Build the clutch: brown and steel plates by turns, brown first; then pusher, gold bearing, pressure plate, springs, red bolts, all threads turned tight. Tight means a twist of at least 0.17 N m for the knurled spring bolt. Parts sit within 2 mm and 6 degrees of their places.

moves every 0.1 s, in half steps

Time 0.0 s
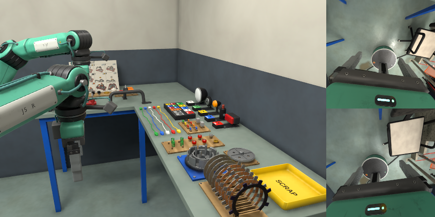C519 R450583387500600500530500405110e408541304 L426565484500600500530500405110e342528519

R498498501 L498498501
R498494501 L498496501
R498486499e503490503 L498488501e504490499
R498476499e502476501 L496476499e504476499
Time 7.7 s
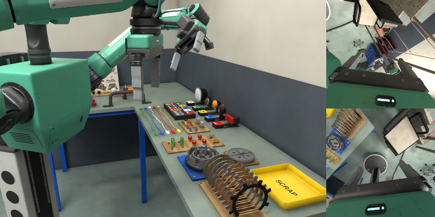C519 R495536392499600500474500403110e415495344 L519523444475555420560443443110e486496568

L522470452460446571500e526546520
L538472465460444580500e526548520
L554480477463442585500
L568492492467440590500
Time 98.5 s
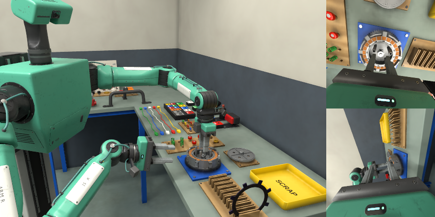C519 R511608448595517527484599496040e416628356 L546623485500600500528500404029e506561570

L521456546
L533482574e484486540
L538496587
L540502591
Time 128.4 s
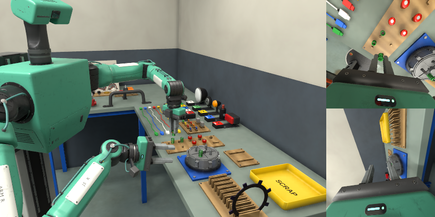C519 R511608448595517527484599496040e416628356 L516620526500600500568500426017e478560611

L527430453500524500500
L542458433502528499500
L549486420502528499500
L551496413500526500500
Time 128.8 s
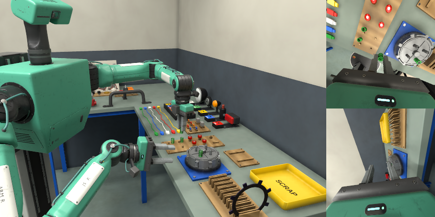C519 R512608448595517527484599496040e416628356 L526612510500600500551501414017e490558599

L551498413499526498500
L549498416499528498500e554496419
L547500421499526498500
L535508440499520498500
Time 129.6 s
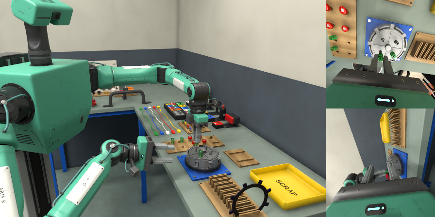C519 R511608448595517527484599496040e417629356 L538615489501600500528499404017e504560576

hold
hold
L498506501
L498514501
L498520501
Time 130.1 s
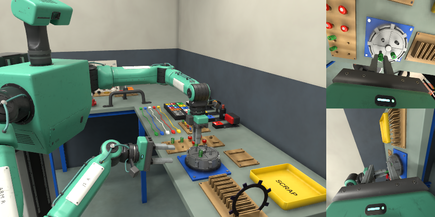C519 R511608448595517527484599496040e417629356 L538617489500600500528499404017e504560576

L498522501
L498524501
L498522501500500500510
L498512501502500499508
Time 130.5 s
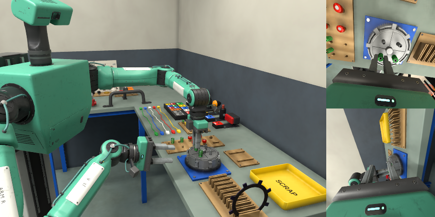C519 R511608448595517527484599496040e417629356 L539622489500600500528500404020e504563576

hold
L498498499500500500500
hold
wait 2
L498470501
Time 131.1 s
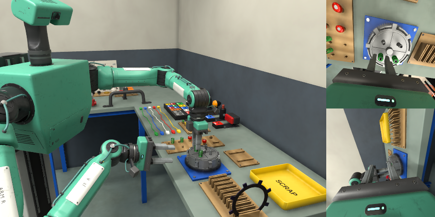C519 R511608448595517527484599496040e417629356 L539623489500600500528500404025e504563576

L496446509500500500507
L487452543e484476533
L476476579e465482568
L471494599
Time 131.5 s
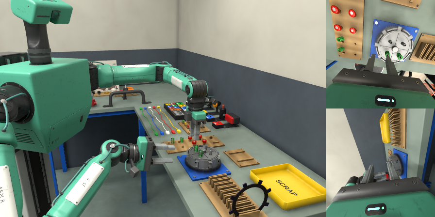C519 R511608448595517527484599496040e416628356 L536614498501600500528500404032e500559584

L471506606
L472514603
L471522599
L474538592
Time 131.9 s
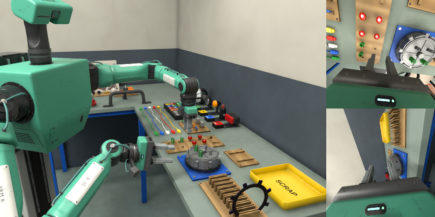C519 R511608448595517527484599496040e416628356 L531617518500600500528500404032e486560603

L475550584
L480552570
L485540550
L492522523
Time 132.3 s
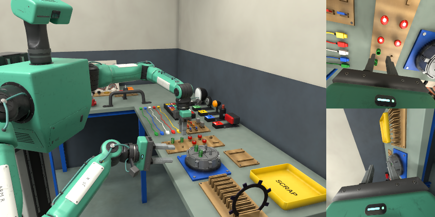C519 R511608448595517527484599496040e416628356 L527629537500600500528500404032e475562614

L495504505
L498498499
hold
hold
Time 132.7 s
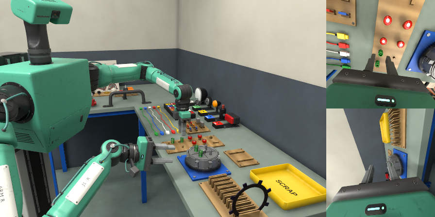C519 R511608448595517527484599496040e416628356 L527630538500600500528500404032e474563614

L498512499e507500494
L498528499e507504494
L498532499e507506494
L498528499
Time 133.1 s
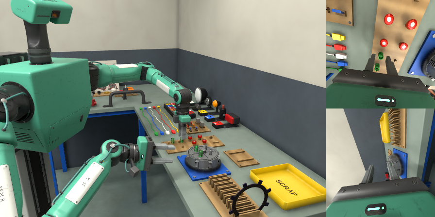C519 R511608448595517527484599496040e416628356 L527635538500600500528500404032e475563614

L498516499
hold
hold
L498496499500500500479
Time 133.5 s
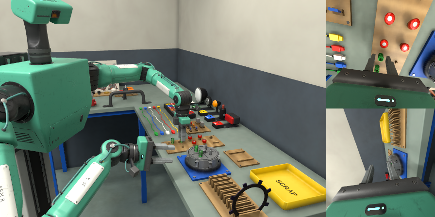C519 R511608448595517527484599496040e416628356 L527637538500600500528500404032e475564613

hold
hold
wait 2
L499498498500500500494
hold
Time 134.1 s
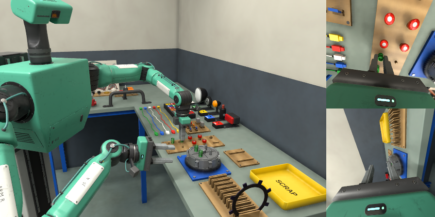C519 R511608448595517527484599496040e416628356 L527637538500600500528500404017e475564613

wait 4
L497498497
hold
hold
hold
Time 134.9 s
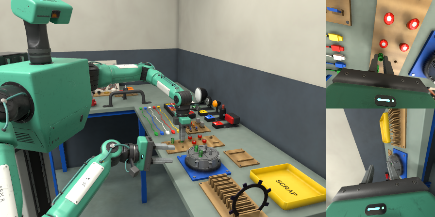C519 R511608448595517527484599496040e416628356 L527637538500600500528500404017e475564613

L498470499
L498442499
L498416499
L500404492502500499500
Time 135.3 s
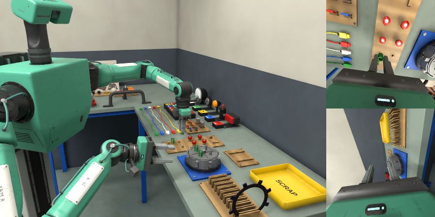C519 R511608448595517527484599496040e416628356 L527623537500600500528500404017e474561614

L513414465
Re501500498 L529438434e557484451
L541468414e575488432
L544490405
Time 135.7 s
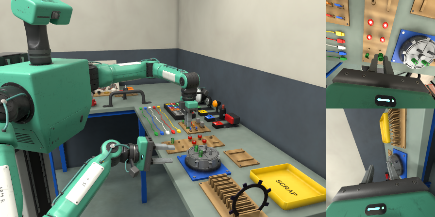C519 R511609448595517527484599496040e416628356 L534612522500600501528501404017e485558605

L544498403
L542498403
L541498401
L543498401
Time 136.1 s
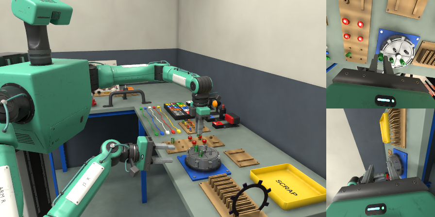C519 R511608448595517527484599496040e417628356 L544612501500600501528501404017e499558585

L546498402e550498401
L542500405e540500406
L530510429e528502428
Re504504499 L519518455e516510452
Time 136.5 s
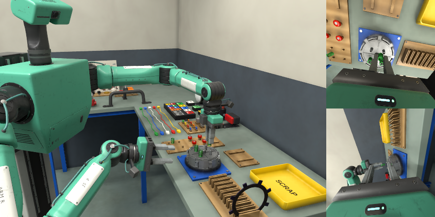C519 R511609448595517527484599496040e416628356 L551614484500600501528501404017e508558566

L509510479
L501502496
hold
hold
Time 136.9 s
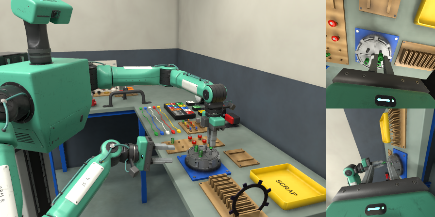C519 R511608448595517527484599496040e416628356 L553615481500600501528501404017e509559563

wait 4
L499498502
hold
hold
hold
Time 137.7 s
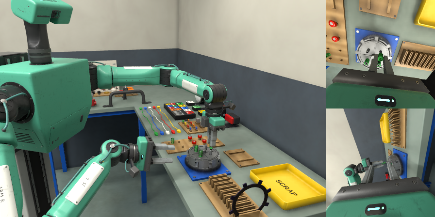C519 R511608448595517527484599496040e416628356 L553615481500600501528501404017e509559563

L496504499
L496512499
L496520501
L498524501
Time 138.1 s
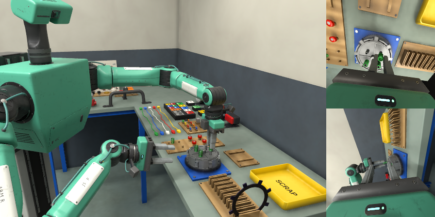C519 R511608448595517527484599496040e416628356 L553619481500600501528501404017e509561563

L498524501
L498522499498500501510
L498512499498500501508
hold
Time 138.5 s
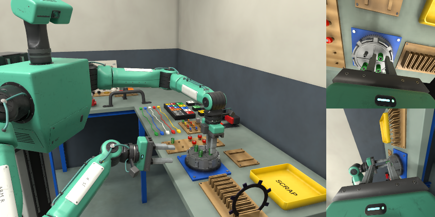C519 R511608448595517527484599496040e416628356 L553623481500600500528500404027e508564563

hold
hold
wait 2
L498474501
L493450506501500498507
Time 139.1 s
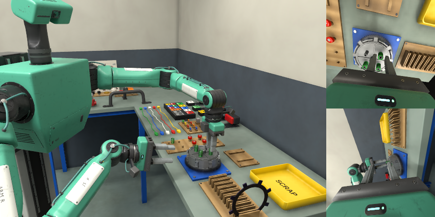C519 R511608448595517527484599496040e416628356 L553619481500600500528500404028e508563563

L477452529e491476529
Re502500499 L457470555500500500500e481482559
L447486573
L443500578
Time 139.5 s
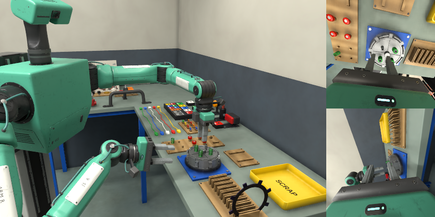C519 R511608448595517527484599496040e416628356 L545614492501600500528500404032e504559576

L443502578
L441506579
L439508581
L441510579e444496576
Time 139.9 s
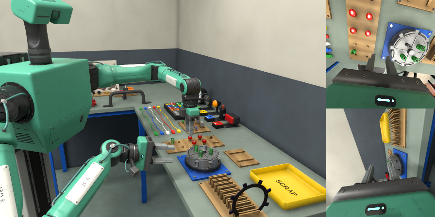C519 R511608448595517527484599496040e416628356 L531616512501600500528500404032e493560594

L442518576
L444530574
L447540571
L450546566
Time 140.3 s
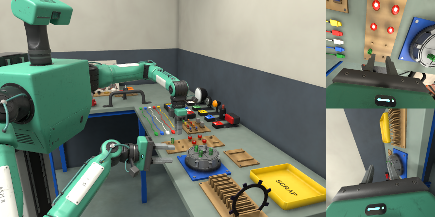C519 R511608448595517527484599496040e417628356 L520624528501600500528500404032e480561610

L459542553
L469530538
L484514519
hold
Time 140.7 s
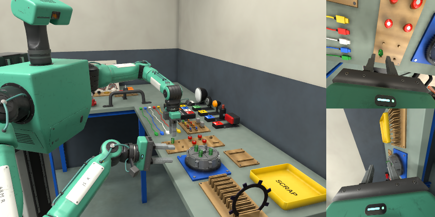C519 R511608448595517527484599496040e417628356 L515629536501600500528500404032e471562617

L498498499
L498498499
hold
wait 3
L499498496
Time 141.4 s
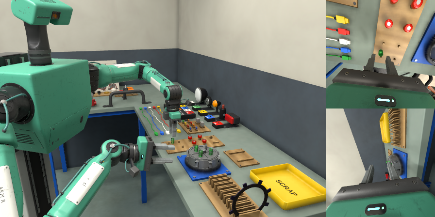C519 R511608448595517527484599496040e417629356 L515629536500600500528500404032e471562617

hold
hold
hold
L498514499
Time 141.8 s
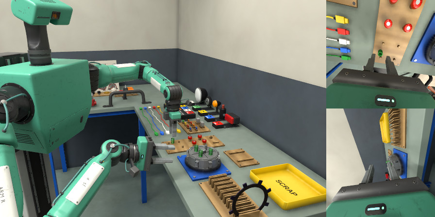C519 R511608448595517527484599496040e417629356 L515630535500600500528500404032e471562617

L498528501
L498532501
L498528499
L498516499
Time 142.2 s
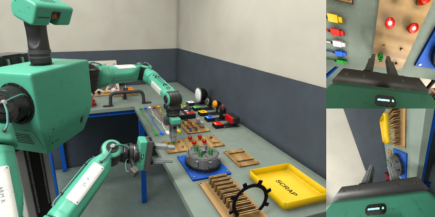C519 R511608448595517527484599496040e417629356 L515636535500600500528500404032e472564616

hold
hold
L498498499500500500479
hold
hold
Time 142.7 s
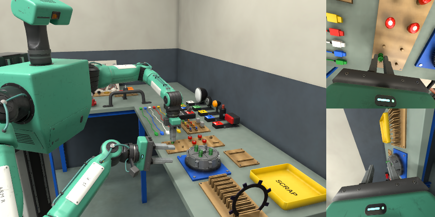C519 R511608448595517527484599496040e417629356 L515637535500600500528500404017e472564616

hold
hold
L498498499500500500493
L498498499500500500504
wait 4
L498474499
L498446499e499480502
L498422499e499474502
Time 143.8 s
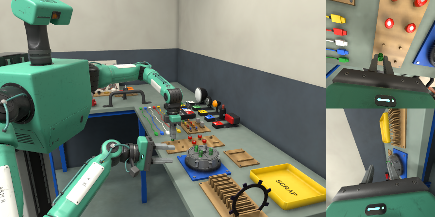C519 R512608448595517527484599496040e416628356 L515634535500600500528500404017e471562616

L501410496e502478499
L514414477e523482485
L531430456e550482463
L549460439
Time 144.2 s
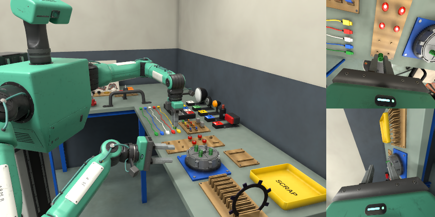C519 R511608448595517527484599496040e416628356 L518614531500600500528500404017e476558613

L558486426
L561498421
L561498421
L560498423
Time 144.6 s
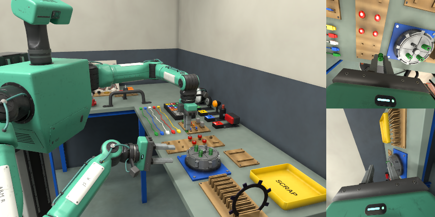C519 R512608448595517527484599496040e416628356 L532612514499600500528500404017e491558597

L560498423
L561498421e553500415
L558500424e547494416
L543510445
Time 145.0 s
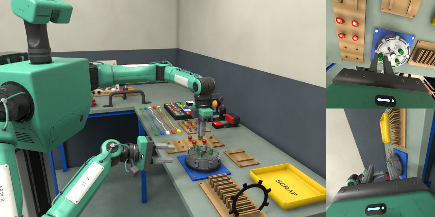C519 R511608448595517527484599496040e416628356 L546612497500600500528500404017e503558579

L526518468
L511512487
hold
hold
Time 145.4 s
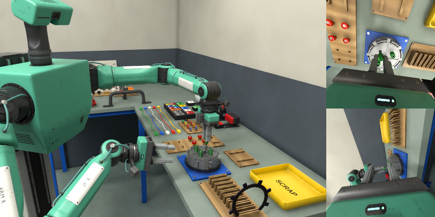C519 R511608448595517527484599496040e417629356 L549615492500600500528500404017e505559574

hold
hold
L498506501
L498514501
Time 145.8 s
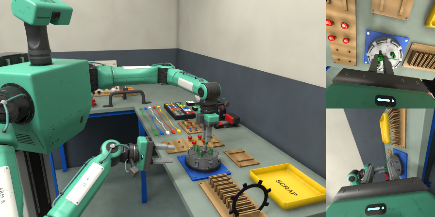C519 R511608448595517527484599496040e417629356 L549616492500600500528500404017e505560574

L498520501
L498522501
L498524501
L498522501500500500510
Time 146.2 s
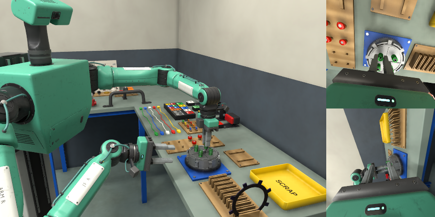C519 R511608448595517527484599496040e417629356 L550621492500600500528500404017e505562574

L498512499500500500508
hold
hold
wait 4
L497498503
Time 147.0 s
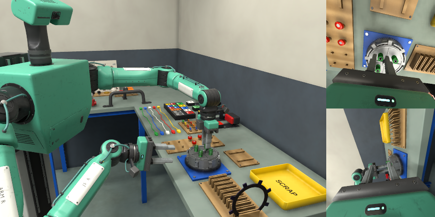C519 R511608448595517527484599496040e417629356 L550623492500600500528500404025e505563574

hold
hold
hold
L498470501
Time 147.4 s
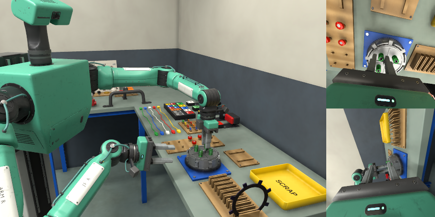C519 R511608448595517527484599496040e417629356 L549623493500600500528500404025e505563574

L496446507500498500511
L488452541499490498500
L478478577500478500500e468484565
L473500597500466500500e457496576
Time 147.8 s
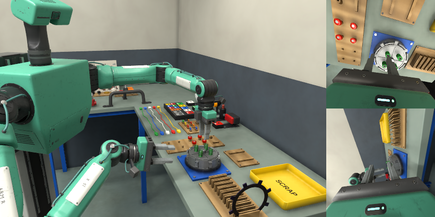C519 R511608448595517527484599496040e417628356 L547615501500600500536500407036e501559583

Re498496501 L473516599500456500500e450506576
L476540594500450500500
L481556580500452500500
L484554561500460500500
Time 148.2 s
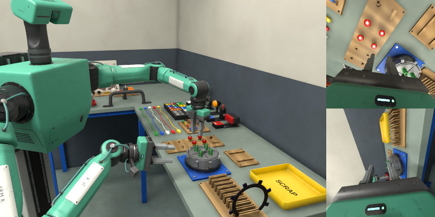C519 R511608448595517527484599496040e416628356 L543623522501600500567499425036e490562599

L486546541500472500500
L491526519502486501500
hold
L498498499500500500500
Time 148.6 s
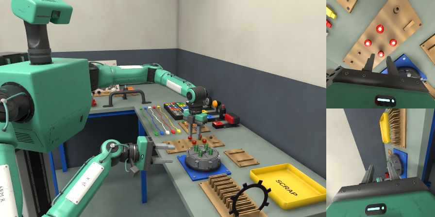C519 R511608448595517527484599496040e416628356 L541630528500600500576500435036e487564602

hold
hold
hold
L499512496
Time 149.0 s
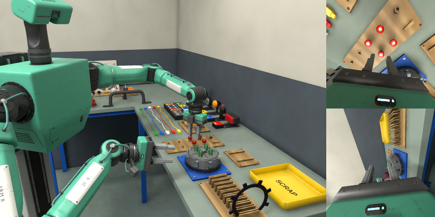C519 R511608448595517527484599496040e416628356 L541630528500600500576500435036e486564603

L499528496
L499532498
L499528498
L498516499
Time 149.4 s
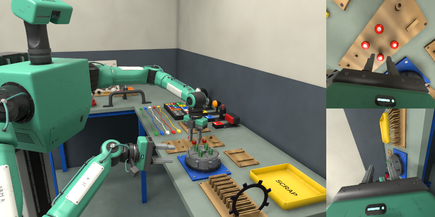C519 R511608448595517527484599496040e416628356 L541636527500600500576500435036e487567602

hold
hold
L498498499500500500479
hold
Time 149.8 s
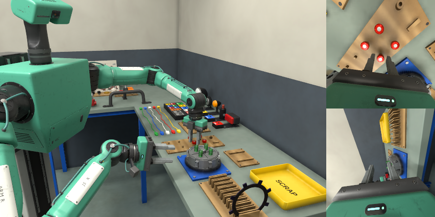C519 R511608448595517527484599496040e416628356 L541637527500600500576500435024e487567602

hold
hold
hold
L498498499499500498493
L498498499499500498504
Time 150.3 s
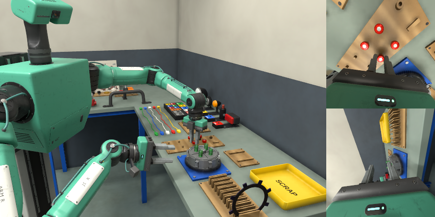C519 R511608448595517527484599496040e416628356 L541637527501600500576499435021e487567602

hold
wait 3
L498476499
L498450499e504478499
L498426501502494499500
